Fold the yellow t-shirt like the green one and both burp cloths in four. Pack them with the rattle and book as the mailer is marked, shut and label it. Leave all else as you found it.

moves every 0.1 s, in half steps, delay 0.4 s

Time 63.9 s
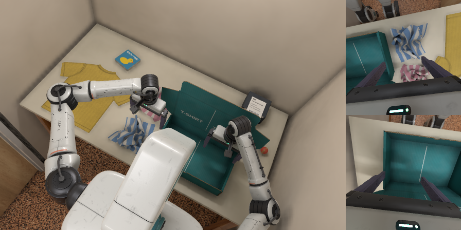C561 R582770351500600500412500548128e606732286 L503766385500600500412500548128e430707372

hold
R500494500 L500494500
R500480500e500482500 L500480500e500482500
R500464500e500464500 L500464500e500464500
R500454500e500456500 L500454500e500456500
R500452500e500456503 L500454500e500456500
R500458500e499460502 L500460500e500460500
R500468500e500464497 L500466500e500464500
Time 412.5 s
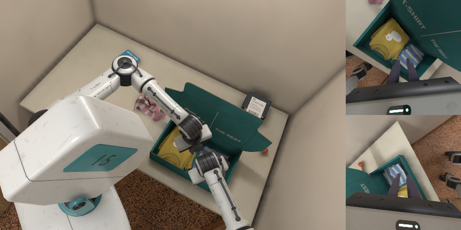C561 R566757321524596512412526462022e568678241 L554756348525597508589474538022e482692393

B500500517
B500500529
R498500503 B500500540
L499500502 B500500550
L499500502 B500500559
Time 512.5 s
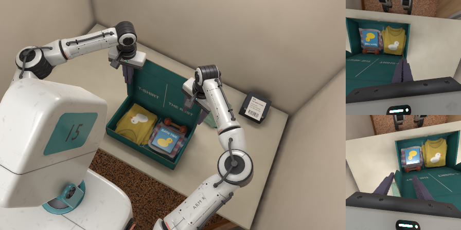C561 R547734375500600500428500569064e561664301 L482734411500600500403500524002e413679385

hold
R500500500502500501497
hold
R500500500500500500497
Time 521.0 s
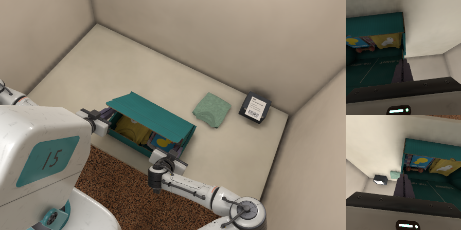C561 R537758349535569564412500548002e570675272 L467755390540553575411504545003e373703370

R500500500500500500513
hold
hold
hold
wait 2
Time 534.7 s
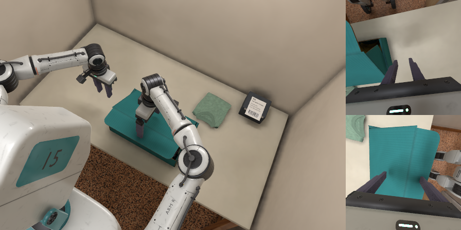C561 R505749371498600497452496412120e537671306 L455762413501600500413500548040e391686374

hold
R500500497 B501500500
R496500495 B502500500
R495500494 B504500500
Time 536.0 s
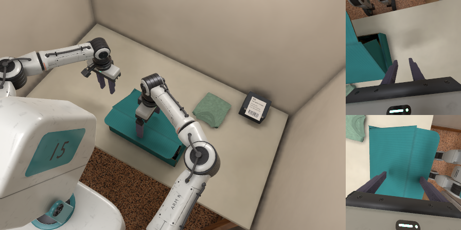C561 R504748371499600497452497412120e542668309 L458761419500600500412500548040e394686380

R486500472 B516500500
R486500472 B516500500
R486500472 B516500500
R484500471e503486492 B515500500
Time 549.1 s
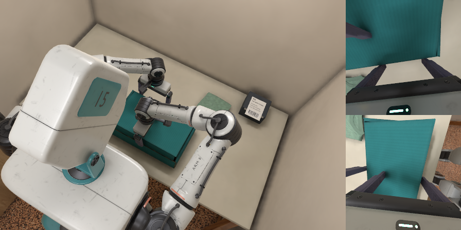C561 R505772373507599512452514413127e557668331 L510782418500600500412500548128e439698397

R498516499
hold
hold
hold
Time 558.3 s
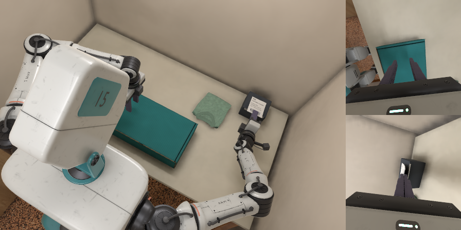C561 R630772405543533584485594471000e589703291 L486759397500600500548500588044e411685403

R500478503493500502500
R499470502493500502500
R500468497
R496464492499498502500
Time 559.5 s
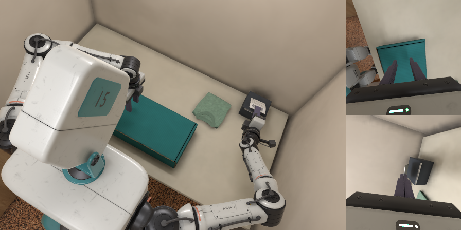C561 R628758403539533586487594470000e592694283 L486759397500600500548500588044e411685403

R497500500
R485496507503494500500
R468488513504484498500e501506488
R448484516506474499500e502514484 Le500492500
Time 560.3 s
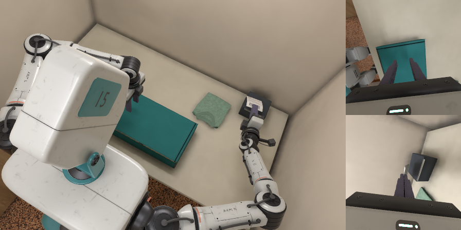C561 R622756405531530590490595471000e593695281 L486759397500600500548500588044e411685403

R424494509506470499500e501496506
R407494508507466500500
R397498501506464502500
R395498495506464502500
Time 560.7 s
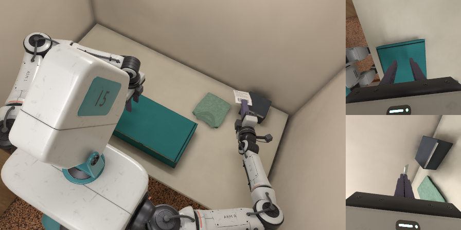C561 R607753408509525596498597475000e592703276 L486759397500600500548500588044e411684403

R394498489506464502500
R395498485506464502500
R400500481504466501500
R399502478503464500500
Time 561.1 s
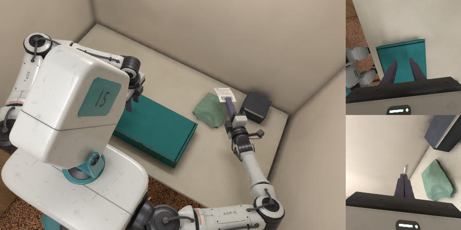C561 R588752409487521597502598480000e593699279 L486759397500600500548500588044e411684403

R399504472504464501500
R403506466503464502500
R411508459502464501500
R417508454502464501500
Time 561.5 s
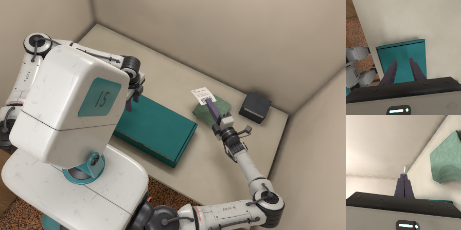C561 R562752404458517589507599485000e592696284 L486759397500600500548500588044e411684403

R421510449502464501500
R427512444500464500500
R431514439500464500500
R439516438500466500500
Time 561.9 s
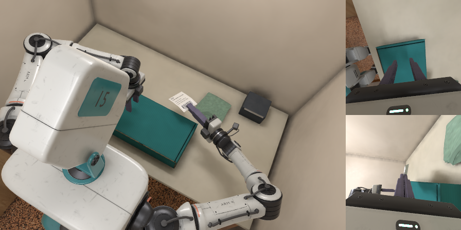C561 R542753395435514575509599489000e591694289 L486759397500600500548500588044e411684403

R452514447500474500500
R468508462500482500500
R485504479500490500500
R496502495500496500500
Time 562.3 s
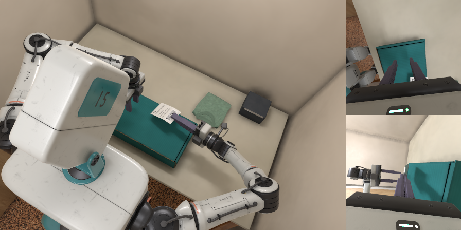C561 R526756382418514555512599492000e590693293 L486759397500600500548500588044e411684403

hold
hold
hold
hold
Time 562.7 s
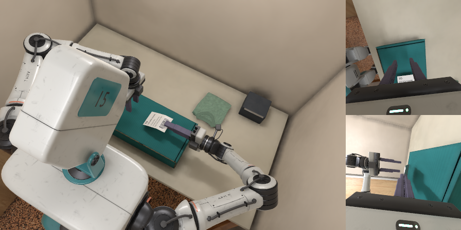C561 R522758377413514548513599493000e589693294 L486759397500600500548500588044e411684403

R498506503 L502500497
R495514504 L506500492
R495520504 L516500489
R495522504 L524502488
R496522502 L530506483
R498522499 L535510479
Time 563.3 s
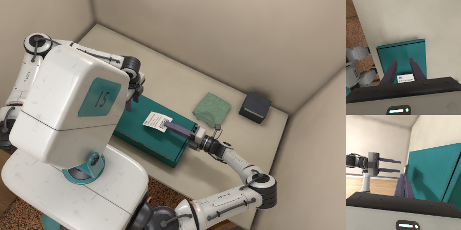C561 R522759377413514547512599493000e589695295 L487759396500600500548500588044e412684403

R504520498 L541514478
R505520496 L542518476
R507520498 L540524480
R504520498 L536528482
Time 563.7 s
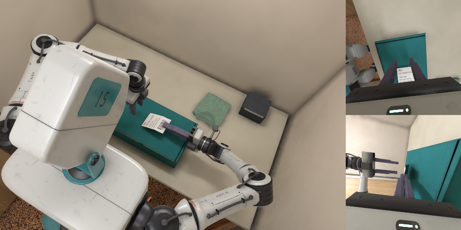C561 R521763378413514547512599493000e588697297 L492760393500600500548500588044e417684403

R504518498 L526528485
R504514498 L517526490e518506496
R501508498 L508516496
hold
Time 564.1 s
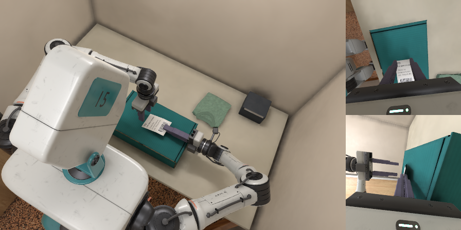C561 R522768377413514548512599493000e587700298 L501765389500600500548500588044e427687402

R500500500
hold
hold
hold
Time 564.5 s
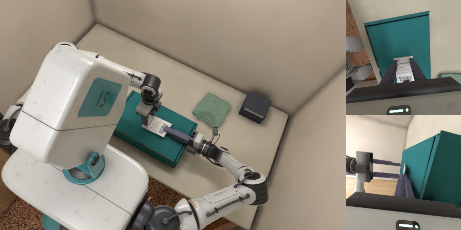C561 R522770377413514548512599493000e587702298 L504769387500600500548500588044e431689400

L499512502
L497522500
L497522500
L500518500
L500514500
L500510500
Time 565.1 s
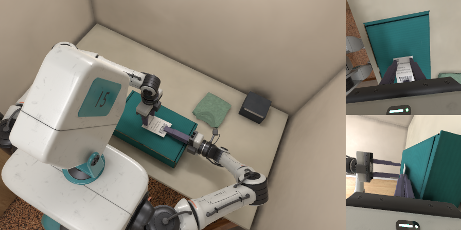C561 R522771377413514548512599493000e587702298 L504770387500600500548500588044e431690400

hold
L500506500
hold
hold
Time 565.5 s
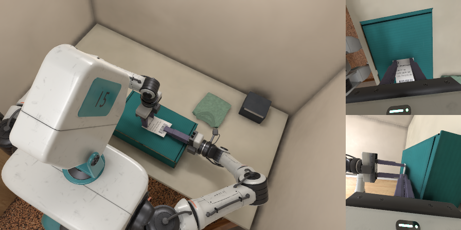C561 R522770377413514548512599493000e587702298 L504774387500600500548500588044e431692400

R500500500500500500509
hold
R500498500
hold
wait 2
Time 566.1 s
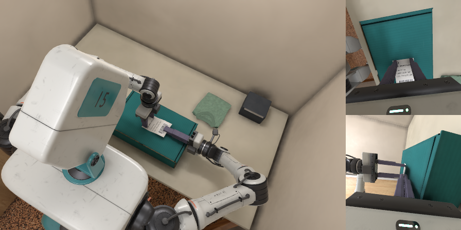C561 R522770377413514548513599494000e587702298 L504774387500600501548499588044e431692400

hold
hold
hold
hold
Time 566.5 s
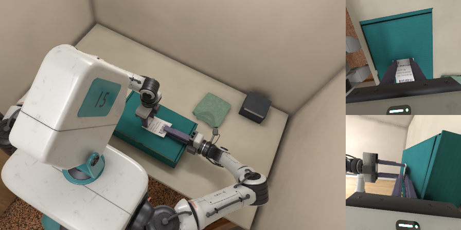C561 R522770377413514548513599494008e587702298 L504774387500600501548499588044e431692400

R500502503
hold
R502500501
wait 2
R507500498
R515498493
R520498490
R525498486
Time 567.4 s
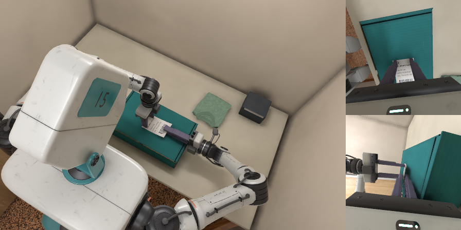C561 R522770377413514548513599494008e587702298 L504774387500600501548499588044e431692400

R532496484498500499500
R536492482
R523494489498500499500
hold
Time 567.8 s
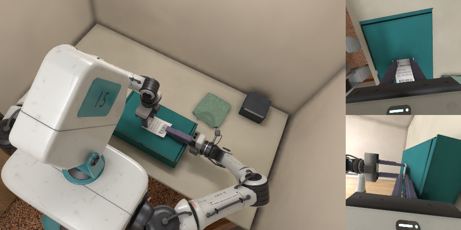C561 R525770376413514548513599494008e587702297 L504774387500600501548499588044e431692400

hold
R500502500
R502500501
R505492506503500500500
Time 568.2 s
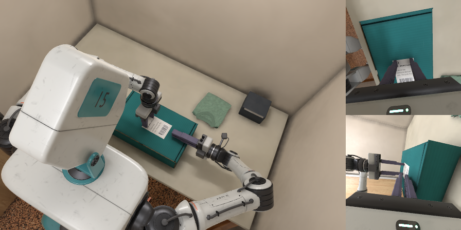C561 R532769372413515548514599493008e589699294 L504774387500600501548499588044e431692400

R512484511504502501505
R520476517504506501500
R525470523507506500500 L503504500
R524466525507506500500 L504504498
R525466523507508500503 L507504498
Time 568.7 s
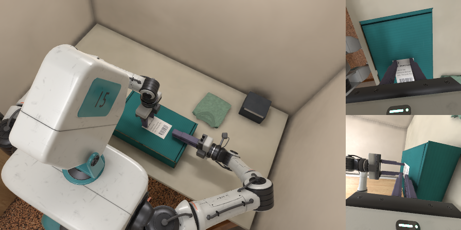C561 R532767373413515548514599494008e589699293 L504774387500600501548499588044e431692400

R525464521509508502500 L509504494
R527462520509506502506 L510504493
R526462519509506502500 L514504491
R523462519509506502506 L521504488
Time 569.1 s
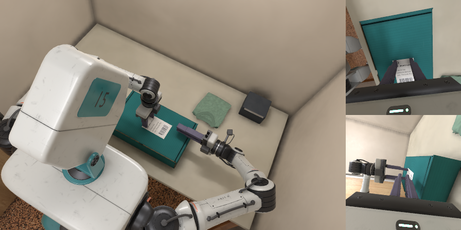C561 R537762377416513552513599497013e590697292 L504774387500600501547499588044e432692400

R524462518509506502500 L527504483
R527462517509506502506 L530504483
R525462516509506502500 L530504483
R525462516507506500507 L530504483
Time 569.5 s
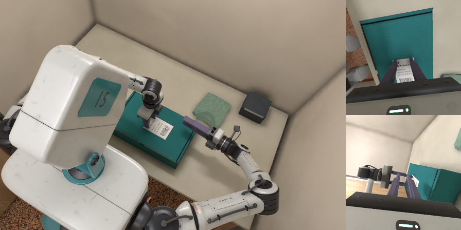C561 R543752382419508558512599504029e591694290 L507774386500600501547499588044e435692399

R525460516507506500500 L527504483
R525460513510506500508 L525504483
R523460512510506500500 L525504483
R523460512509506502507 L526504485
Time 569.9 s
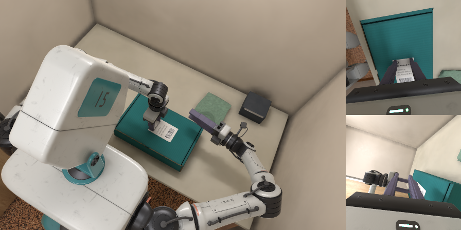C561 R548744385421504561512599509034e591693288 L512774383500600501547499588044e440693397

R524460511509506502500 L526504485e528496486
R526460509509504502503 L525504483e525498486
R520468507508504503500 L521504485
R511478506506504502500 L516504489
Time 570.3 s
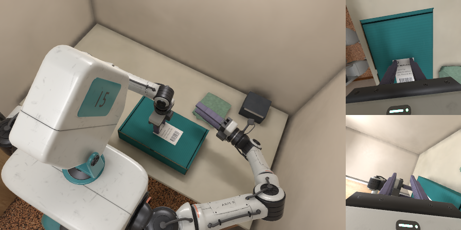C561 R553735389424500565513598515050e592690286 L517774380500600501547499588044e445694395

R506488502 L508504496
hold
hold
hold
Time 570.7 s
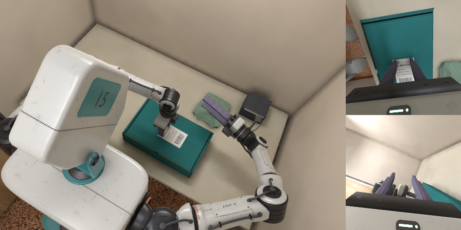C561 R558727391427494568512597522060e592689284 L523774377500600501547499588044e451693392

R505500504 L502498497
R509500504501502498500 L504492498498502499460
R515498503501504498500 L512490497500502500460
R518494503501506498500 L519490494499500502460
R522492504501506498500 L523494492
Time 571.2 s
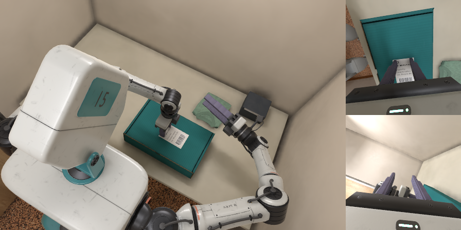C561 R559725391427493568512597522060e592689284 L523774376500600501547499588044e451694392

R524494505502506497500 L522500491500500500474
R525492506502506497500 L514506491
R524492505501506498500 L509510494
R519494504501506498500 L503512500
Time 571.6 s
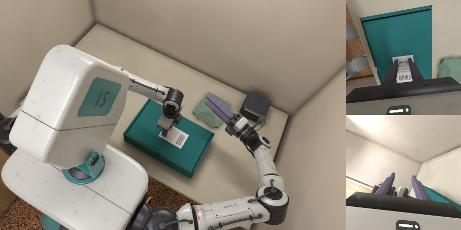C561 R562724392429494570514596523060e593688283 L527772375500600500548501588015e455693389

R516496505501504498500 L502510501
R510496503501502498500
R506498502 L500504500501500498540
R503500502500502500500 L500504500501500498540
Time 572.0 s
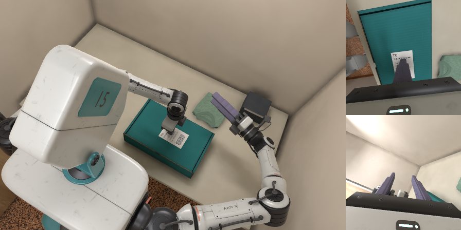C561 R568723393432494573517596523060e593688282 L529774374500600500548500588000e457695388

L500504500500500500540
L500504500499500502540
L500504503500500500540
R500502500
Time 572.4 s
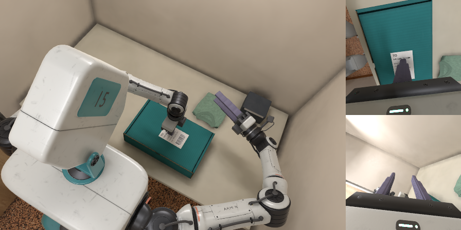C561 R570722393434494574518595524060e593688282 L529774374500600500548500588000e456695388

hold
hold
hold
hold
